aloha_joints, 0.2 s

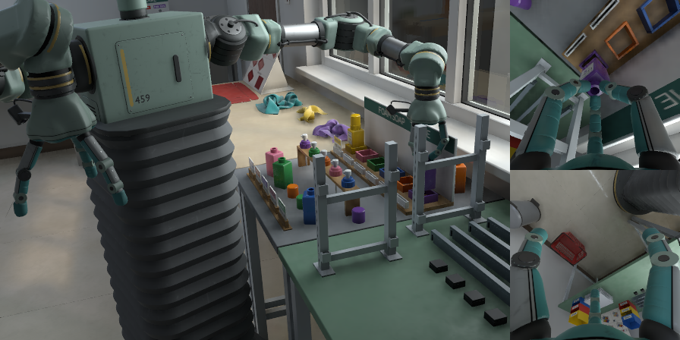R joints 100 55 -82 112 -124 129 102, 437 -284 334, 0 0 -100, 0 100 0, 142, tips 0 -82 147, 71 41 147, -71 41 147. L joints 46 85 -59 89 -121 92 125, 369 595 131, 0 0 -100, -86 51 0, 16, tips 0 16 146, 14 -8 146, -15 -8 146. Torso joints 426. Base. Camera 1179 -420 620, -79 48 -37, 55 83 -9
[0.807, 1.486, -1.025, 1.554, -2.109, 1.608, 2.183, 0.11, 0.000, 0.016, 0.146, 0.014, -0.008, 0.146, -0.015, -0.008, 0.146, 1.753, 0.968, -1.435, 1.961, -2.169, 2.248, 1.788, 1.00, 0.000, -0.082, 0.147, 0.071, 0.041, 0.147, -0.071, 0.041, 0.147, 0.426, 0.000, 0.000, 0.000]

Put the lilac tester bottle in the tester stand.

[0.803, 1.487, -1.026, 1.560, -2.110, 1.599, 2.197, 0.01, 0.000, 0.004, 0.140, -0.002, 0.000, 0.137, 0.002, 0.001, 0.137, 1.753, 0.968, -1.435, 1.961, -2.169, 2.247, 1.788, 1.00, 0.000, -0.082, 0.147, 0.071, 0.041, 0.147, -0.071, 0.041, 0.147, 0.426, 0.000, 0.000, -0.001]
